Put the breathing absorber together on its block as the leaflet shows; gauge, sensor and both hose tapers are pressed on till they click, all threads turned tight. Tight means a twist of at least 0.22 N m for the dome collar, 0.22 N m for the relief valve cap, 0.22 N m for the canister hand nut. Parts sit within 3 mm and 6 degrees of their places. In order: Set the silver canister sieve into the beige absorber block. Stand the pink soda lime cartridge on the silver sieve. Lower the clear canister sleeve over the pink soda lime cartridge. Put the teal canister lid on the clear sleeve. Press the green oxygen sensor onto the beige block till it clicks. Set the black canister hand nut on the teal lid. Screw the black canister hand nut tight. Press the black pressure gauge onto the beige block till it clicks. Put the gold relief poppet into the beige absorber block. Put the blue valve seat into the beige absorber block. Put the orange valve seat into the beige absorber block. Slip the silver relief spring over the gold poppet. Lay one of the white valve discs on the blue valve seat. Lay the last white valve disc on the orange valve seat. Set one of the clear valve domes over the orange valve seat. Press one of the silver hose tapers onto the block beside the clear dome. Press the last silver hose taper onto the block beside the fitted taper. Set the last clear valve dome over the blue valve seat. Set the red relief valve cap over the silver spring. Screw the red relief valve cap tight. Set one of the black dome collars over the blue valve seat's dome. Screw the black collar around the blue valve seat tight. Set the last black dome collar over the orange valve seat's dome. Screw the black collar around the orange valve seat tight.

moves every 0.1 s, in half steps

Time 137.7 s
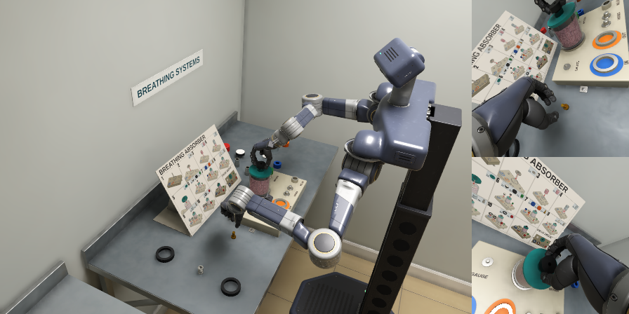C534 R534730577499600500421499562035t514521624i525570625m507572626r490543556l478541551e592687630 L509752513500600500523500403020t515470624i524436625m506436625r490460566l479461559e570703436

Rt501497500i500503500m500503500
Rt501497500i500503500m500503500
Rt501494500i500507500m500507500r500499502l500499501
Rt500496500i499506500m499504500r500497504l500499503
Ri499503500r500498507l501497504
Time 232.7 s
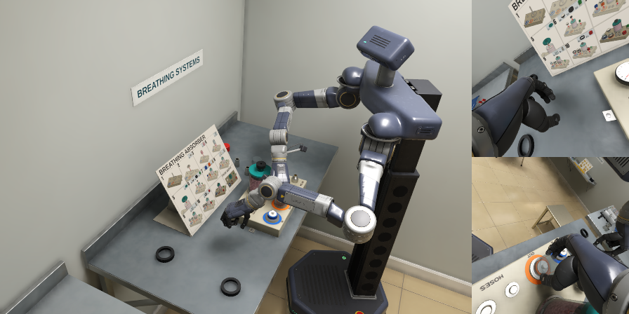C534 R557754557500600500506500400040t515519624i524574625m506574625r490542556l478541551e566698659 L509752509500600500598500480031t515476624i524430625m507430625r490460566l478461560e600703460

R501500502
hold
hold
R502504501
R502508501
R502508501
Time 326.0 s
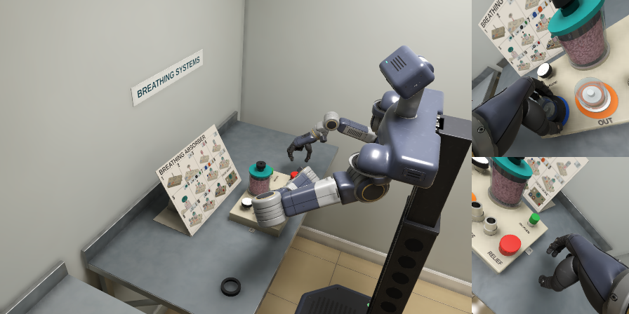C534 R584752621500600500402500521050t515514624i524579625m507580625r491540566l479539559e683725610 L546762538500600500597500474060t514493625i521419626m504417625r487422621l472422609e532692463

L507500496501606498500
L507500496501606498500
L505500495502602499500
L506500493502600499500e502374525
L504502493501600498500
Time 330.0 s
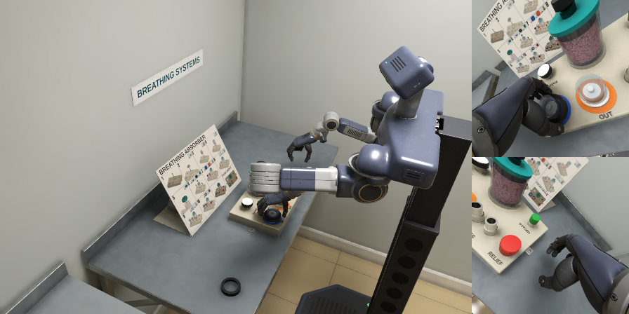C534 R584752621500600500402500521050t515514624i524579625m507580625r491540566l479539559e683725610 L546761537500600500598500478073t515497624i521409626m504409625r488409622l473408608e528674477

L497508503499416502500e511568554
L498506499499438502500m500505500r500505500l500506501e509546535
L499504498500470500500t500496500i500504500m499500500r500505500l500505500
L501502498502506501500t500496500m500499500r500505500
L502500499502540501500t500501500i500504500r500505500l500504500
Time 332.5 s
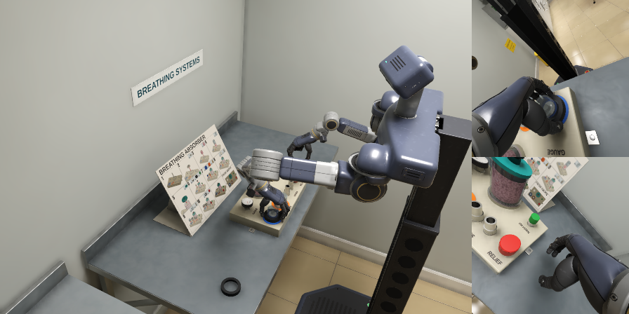C534 R584752621500600500402500521050t515514624i524579625m507580625r491540566l479539559e683725610 L545762534500600500402500522063t516492624i521415625m503413626r487419622l473418609e529666483

Lt499503500i500496500m500496500r500495500l500496500
Lt499505500i500495500m500495500r500491500l500492499
Lt499505500m500498500l500493499
Lt499503500l500495499
L501498498500486500500t499500500
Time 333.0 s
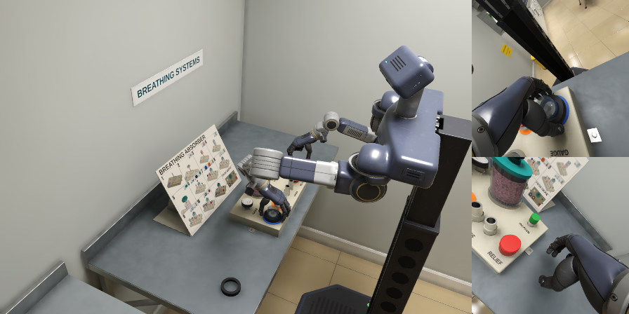C534 R584752621500600500402500521050t515514624i524579625m507580625r491540566l479539559e683725610 L546762534500600500403500525073t515498624i521410625m504409626r487410622l472408608e529666484

L501498498500458500500t500499500
L503494497500430500500
L505492497500410500500
L507492498500402500500
L508492500500398500500
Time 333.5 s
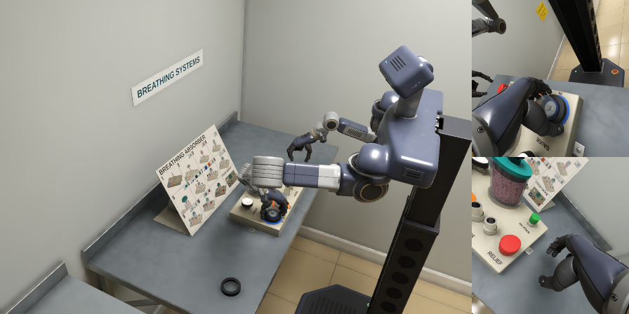C534 R584752621500600500402500521050t515514624i524579625m507580625r491540566l479539559e683725610 L546761534500600500405500469073t515497624i521410625m504409626r487410622l472408608e529662468

L506494502502398501500
L505496503502398501500
L505498505502398501500
L503500505502398501500
L502500507502398501500
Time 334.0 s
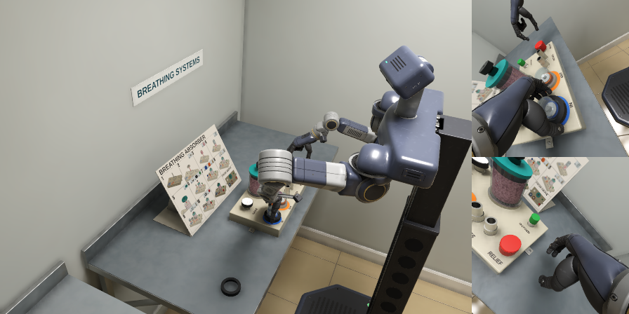C534 R584752621500600500402500521050t515514624i524579625m507580625r491540566l479539559e683725610 L548761535500600500481500402073t515497624i521410625m504409626r487410622l472408608e532650461

L500498508502398501500e502470571
L496496507502398501500e493510544
L495500503499398502500e480564511
L496502499498398501500e474608495
L496502499498398499500
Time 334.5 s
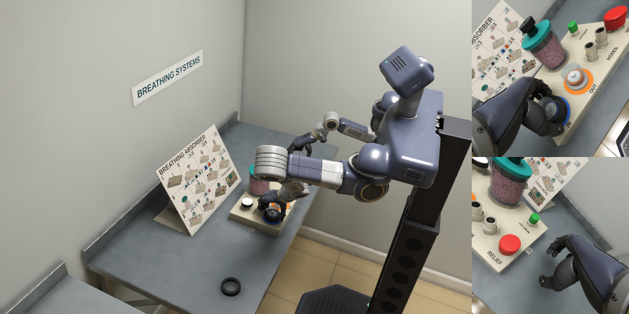C534 R584752621500600500402500521050t515514624i524579625m507580625r491540566l479539559e683725610 L547760537500600501563501422073t515497624i521410625m504409626r487410622l472408608e529659469

L498502501500398500500
L497504505499398502500e498586572
L497508505499404502500t500495500i500506500m500505500r500504500l500505501
L497508503500416500500e511566552
L500508500500438500500t500495500i500506500m500505500r500504500l500506500e509546535
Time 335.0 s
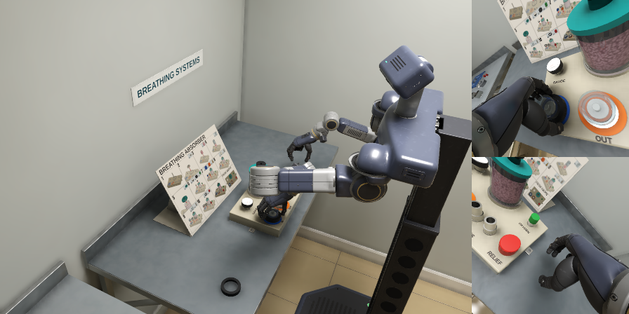C534 R584752621500600500402500521050t515514624i524579625m507580625r491540566l479539559e683725610 L546762537500600500599500511065t515494624i521414625m504413626r487412622l472412609e529681483

L500504500500470500500t500495500i500501500m500505500r500504500l500505500
L500502500500506500500t499500500i500501500m501500500r500505500
L502500499500542500500t500493500i500505500m500502499r500505500
L504500499500570500500t501485499i500509500m500504499e491454465
L504500499500588500500t501479498i500512500m500506499e491434454
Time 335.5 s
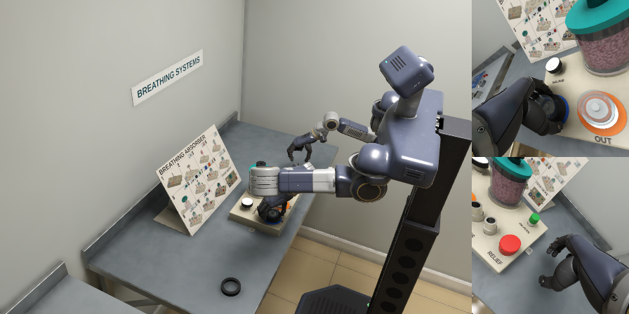C534 R584752621500600500402500521050t515514624i524579625m507580625r491540566l479539559e683725610 L546763537500600500600500495061t515491624i521416625m504414625r487419622l472417609e529679481

L505498497502598501500
L505498495500600500500t501478497i500512499m501507499r500503500l500502500
L505500495500602500500t501479498e508450407
L503500495500602500500l500502500e514458413
L503498495502602499500i499512499r501503499
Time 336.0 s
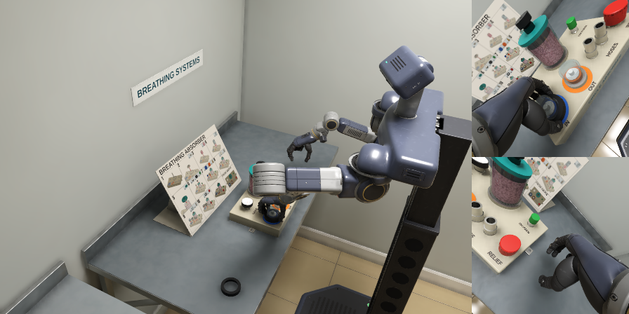C534 R584752621500600500402500521050t515514624i524579625m507580625r491540566l479539559e683725610 L547763536500600499555500417060t516490624i522416625m504414625r487420622l472419609e530663461

L503498495502602499500
L501498496502602501500
L501498496500602500500
L501498496500602500500e500480541
L501498496501602498500e493512527
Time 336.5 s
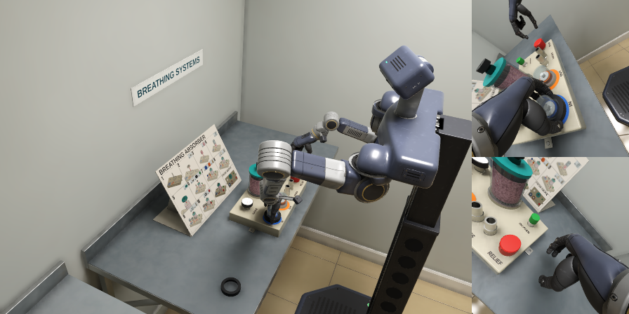C534 R584752621500600500402500521050t515514624i524579625m507580625r491540566l479539559e683725610 L547763535499600500463500407060t516491625i521417625m504415625r488421621l472420609e532650466

L501498496501600498500e486546513
L499498496501600498500e483568508
L499498496500600500500t499478497e484576521
L497500497500600500500e489560549
L497500497498596499500t499488499i500507500m500504500r500501500
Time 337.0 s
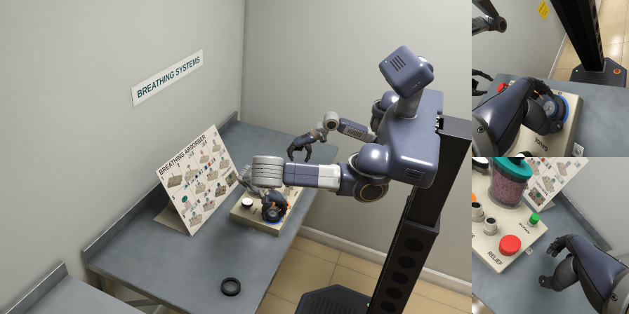C534 R584752621500600500402500521050t515514624i524579625m507580625r491540566l479539559e683725610 L546763534500600501403500476060t516490624i521417625m504415625r488421621l472420609e528664473

L499498498498584499500t500499500i500501500m500501500r500501500
L498498499500560500500t501502500i500499500m500499500r500499500l500498500
L501500498500528500500t501503500i500498500m500498500r500497500l500497500
L501500496500508500500t500503500i500497500m500496500r500496500l500496500
Lt499505500i500495500m500495500r500491500l500492500
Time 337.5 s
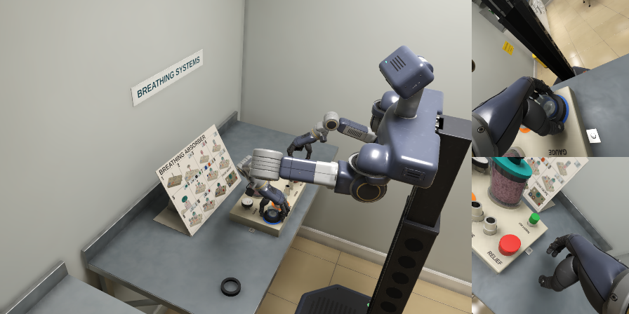C534 R584752621500600500402500521050t515514624i524579625m507580625r491540566l479539559e683725610 L545763534500600500402500522066t517494624i521414626m504412625r487418622l472417609e529666484

Lm500497500r500491500
Lt499502500l501496499
L502498499500486500500t499500500m500501500l500497499
L504496499500458500500
L505494497500430500500
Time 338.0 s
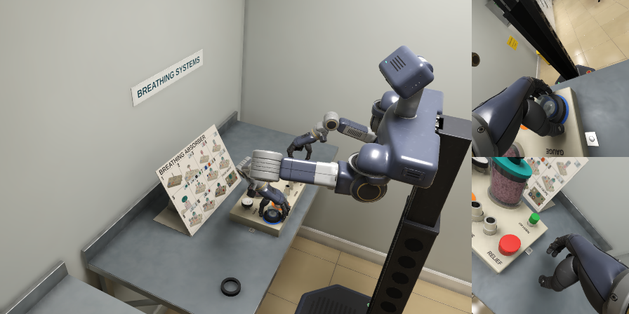C534 R584752621500600500402500521050t515514624i524579625m507580625r491540566l479539559e683725610 L546762534500600500400500508072t516497624i521410625m504410625r487409622l472409609e529666480

L505492497502412501500
L507490498502402501500
L506492500500398500500
L506494502500398500500
L505498503502400501500
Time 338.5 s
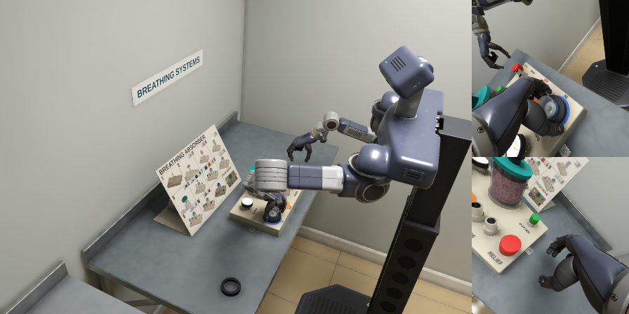C534 R584752621500600500402500521050t515514624i524579625m507580625r491540566l479539559e683725610 L547761534500600499432499426072t516497624i521410625m504410625r487409622l472407608e530659461

L505498505502400501500
L503498505500398500500
L502498507502398501500
L500498508502398501500e500478562
L496498507501398502500e490520539
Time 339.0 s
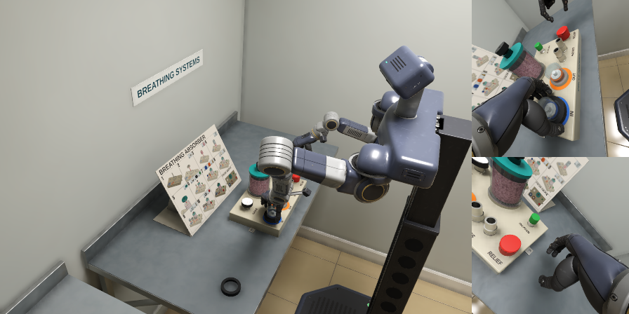C534 R584752621500600500402500521050t515514624i524579625m507580625r491540566l479539559e683725610 L548760537501600501521501402072t516497624i521410625m504410625r487409622l472407608e533647468

L495500503499400502500e479572503
L496502499498400501500e474604495
L497502497498400499500
L496502501500398500500e491590558
L495504505499398502500
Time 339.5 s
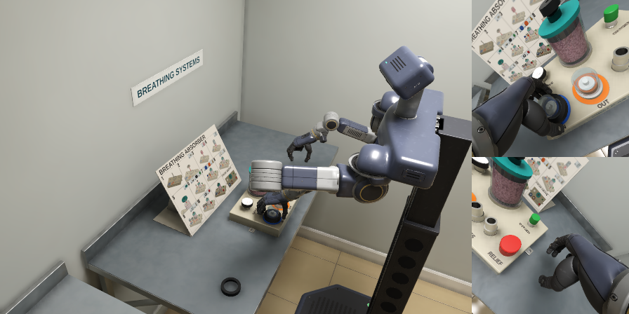C534 R584752621500600500402500521050t515514624i524579625m507580625r491540566l479539559e683725610 L547761536501600500588499452072t516497624i521410625m504410625r487409622l472407608e528669474

L497508505499404502500t499495500i500505500m500505500r500505500l501505501e507576570
L498508501499416502500e511564554
L498506499499440502500t500495500i500505500m500505500r500505500l500506501e510548534
L501504498500470500500t500496500i500505500m501500500r500505500l500506500
Lt500501500i500505500r500505500
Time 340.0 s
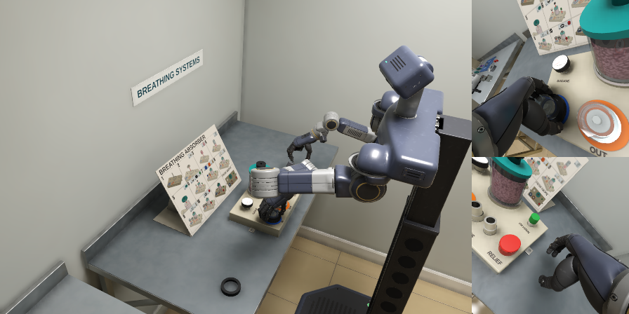C534 R584752621500600500402500521050t515514624i524579625m507580625r491540566l479539559e683725610 L546763537500600500597500524063t515492624i521415625m504413625r487415622l473415609e530684485

Lt501490500m500503500r500504500
L502500501500514500500t502476497i499511499m500507499
L502500501500542500500t503464493i499518498m500511498e494470484
L502500499502568501500
L502500499502588501500t502465492i499521497m500513498r500503500l500502500e492440450
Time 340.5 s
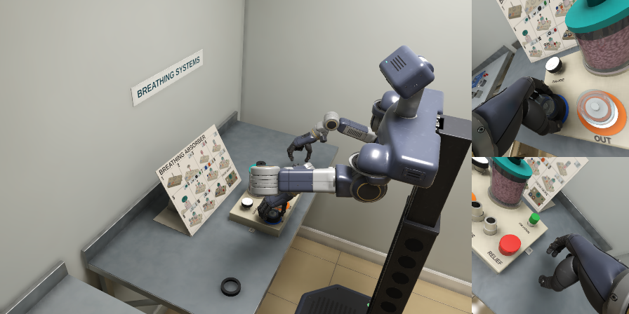C534 R584752621500600500402500521050t515514624i524579625m507580625r491540566l479539559e683725610 L546763537500600500600500496059t515489624i521416625m504414625r487419622l473418609e529679482

L502500499500598500500e495426441
L503500497500600500500r500505499e500438419
L505500495500600500500e507460401
L505500495500600500500
L503500495502600501500
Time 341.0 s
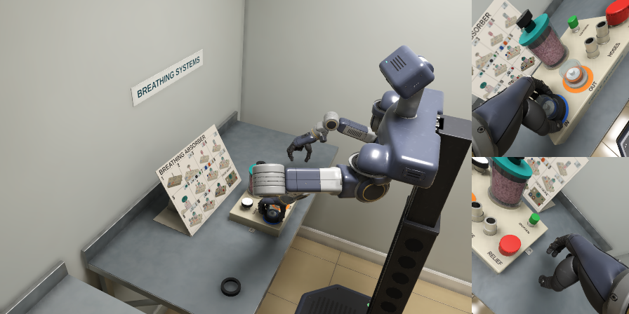C534 R584752621500600500402500521050t515514624i524579625m507580625r491540566l479539559e683725610 L547763536500600499557500418059t516489624i521416625m503415625r487421621l473420609e529663462

L503498495502600499500
L503498497501600498500
L503500497500600500500t500465492m502513498
L502498494500600500500e501482535
L501498496501600498500
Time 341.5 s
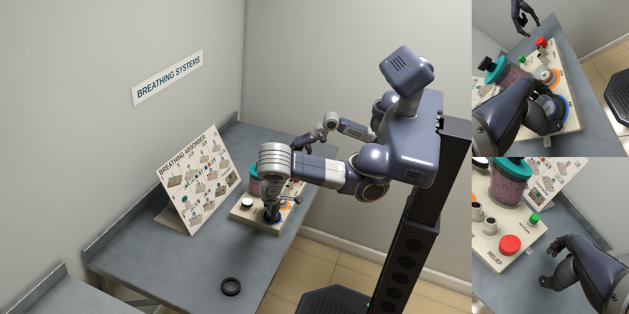C534 R584752621500600500402500521050t515514624i524579625m507580625r491540566l479539559e683725610 L547763535499600500476500403059t516490624i521416625m504415625r487421621l473420609e532650465

L501498496501594498500e489534518
L503498495501584498500e486550505
L504498493498562499500t493464492i501521498m501511498r501502500e490542508
L503498495500530500500e495524505
hold
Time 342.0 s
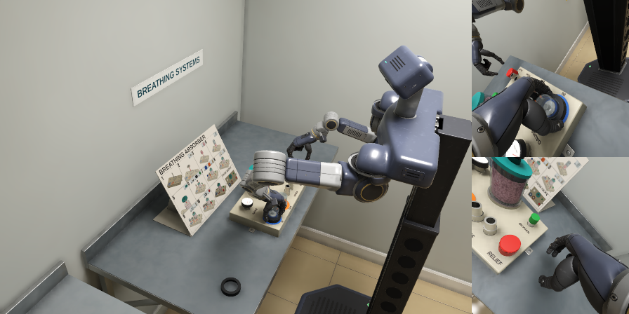C534 R583752621500600500402500521050t515514624i524579625m507580625r491540566l479539559e683725610 L546763535499600500418500443059t518489624i520416625m503415625r487421621l473420609e530658468

hold
hold
L503498497498534499500t495465492i500521497m502512498e495526511
L501498496498558499500
L501498496501544498500
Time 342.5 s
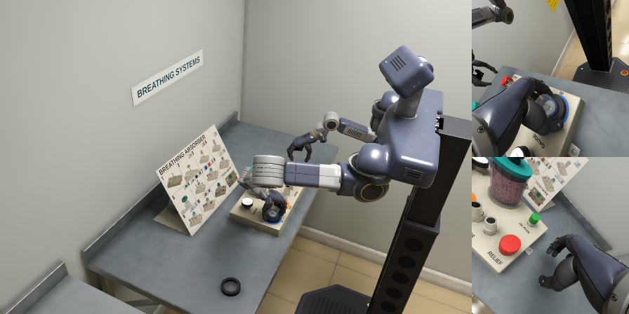C534 R584752621500600500402500521050t515514624i524579625m507580625r491540566l479539559e683725610 L546763535500600500408500461059t518489624i520416625m503415625r487422621l473420609e529662470

L503498495t492465492
hold
Lt488465491i501522497
L501498496500500500500
hold
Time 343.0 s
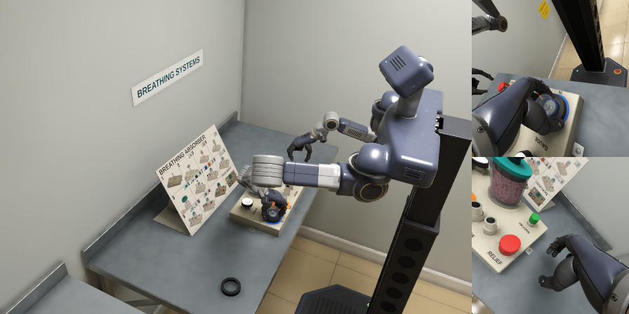C534 R584752621500600500402500521050t515514624i524579625m507580625r491540566l479539559e683725610 L546763535500600500406500465059t519489624i520415625m503415625r487422621l473420609e529663471

Lt487465491
hold
L501500498500500500500
Lt486465491i501522497m503513498r501503500
hold
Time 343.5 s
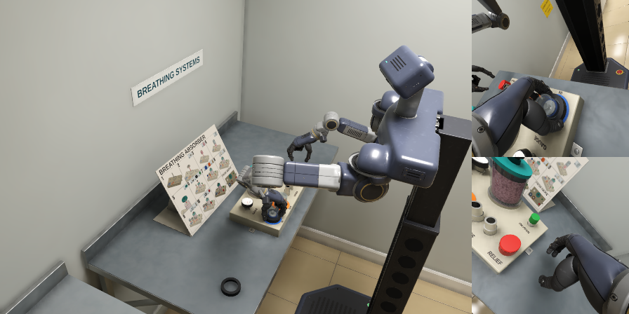C534 R584752621500600500402500521050t515514624i524579625m507580625r491540566l479539559e683725610 L546763535500600500407500463059t518489624i521415625m503415625r487422621l473420609e529663470

hold
L501500498500500500500
Lt486465491
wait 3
Lt493481497i501512499m501507499r501502500
Lt499498500i500501500m500501500r500501500
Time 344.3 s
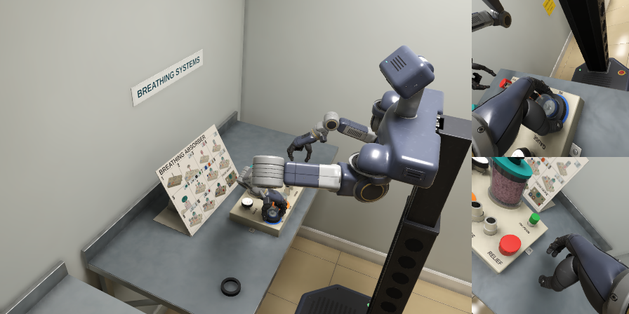C534 R584752621500600500402500521050t515514624i524579625m507580625r491540566l479539559e683725610 L546763534500600500408500460059t516489624i521416625m504414625r487421622l473420609e529663470

Lt500501500i500499500m500499500r500499500l500498500
Lt499503500i500498500m500497500r500497500l500497500
Lt498503500i500497500m500496500r500496500l500495500
Lt498509499i500494500m500493500r500489500l500492500
Lt499508500i500493500r500490500l500493499
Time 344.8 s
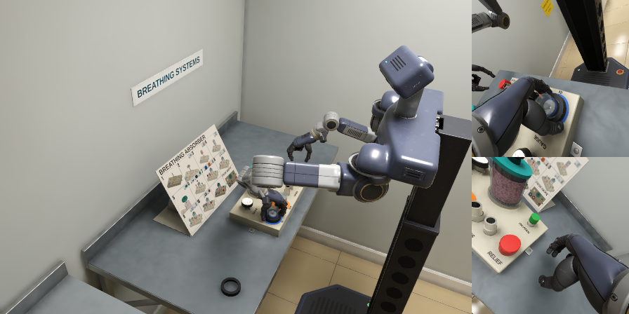C534 R584752621500600500402500521050t515514624i524579625m507580625r491540566l479539559e683725610 L546763535500600500407500462067t517493625i521411625m504410625r487418622l473415609e529663470

Lt499504500i500496500m500498500
Li500501500m500502500l500497499
hold
Lt500499500
hold
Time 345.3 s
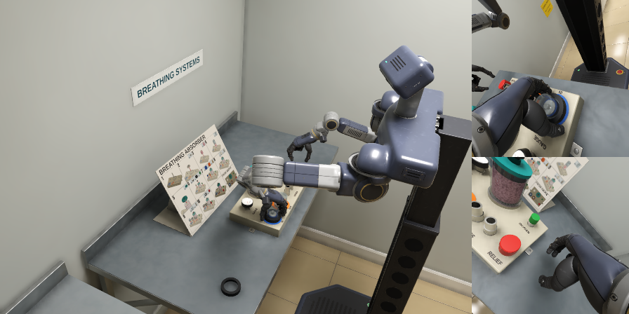C534 R584752621500600500402500521050t515514624i524579625m507580625r491540566l479539559e683725610 L546763535500600500407500463076t515499624i521408625m504408626r487409622l472408608e529663470

hold
L503482497
L504460493500498500500
L499436487500484500500
L494424482500470500500
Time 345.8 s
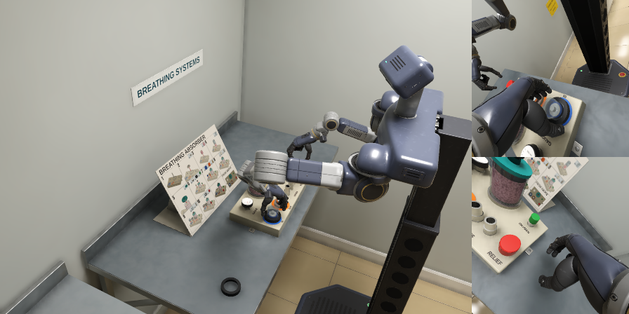C534 R584752621500600500402500521050t515514624i524579625m507580625r491540566l479539559e683725610 L545753533500600500410500455075t515498624i521408625m504408626r487409622l472407608e530657467

L495448486500478500500e512480447
L500482494500492500500e500532459
Le495560462
L500500500e497568462
Le500568467
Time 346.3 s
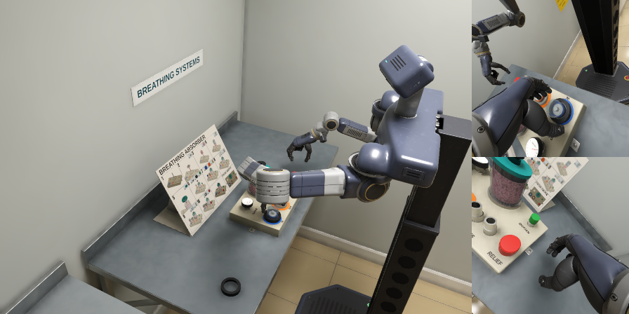C534 R583752621500600500402500521050t515514624i524579625m507580625r491540566l479539559e683725610 L545748532500600500414500449075t515498624i521408625m504408626r487409622l472407608e531663454

Lt500501500i500499500m500499500r500498500l500499499e504570470
L484490467500482500500e520548437
L460480424500456500500e544512394
L447492395500440500500
L444520388500438500500
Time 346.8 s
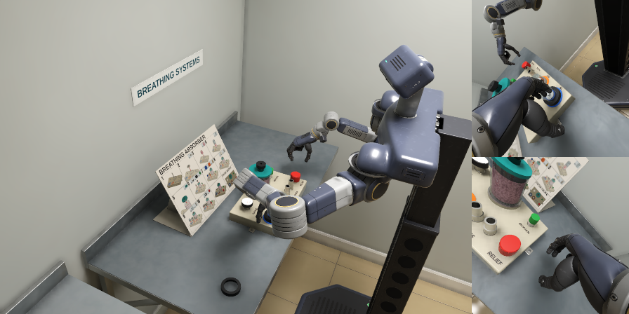C534 R584752621500600500402500521050t515514624i524579625m507580625r491540566l479539559e683725610 L536747515500600500435500424077t515499624i521407625m504408626r487407622l473409609e540671433

R502500499 L444538388500438500500
L441540392500438500500
L443542394500438500500
L443542392500438500500
L444542390498438501500
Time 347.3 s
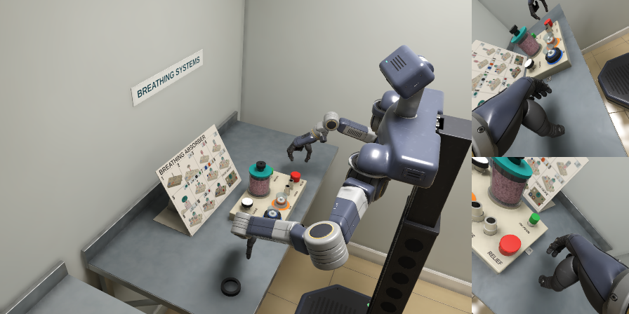C534 R584752621500600500402500521050t515514624i524579625m507580625r491540566l479539559e683725610 L520759486501600501489501401077t515499624i521407625m504408626r487407622l473409609e561674412

L443540392498438501500e559520466
L446538399499442502500
L451536409500448500500
L463526428500460500500
L475518452499472502500
